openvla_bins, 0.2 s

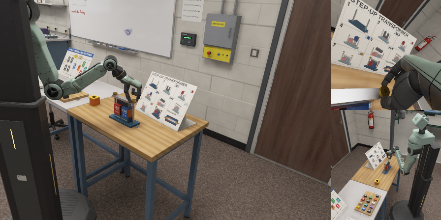R -191 -64 1393, -3 91 41, 95 -9 29, 12, tips 10 34 148, 25 76 150, 8 54 76, -14 52 67. Base. Camera 1569, 7 -91 -40

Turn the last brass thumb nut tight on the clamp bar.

128 123 126 128 129 128 28 128 127 128 127 129 128 128 128 128 128 128 128 128 128 128
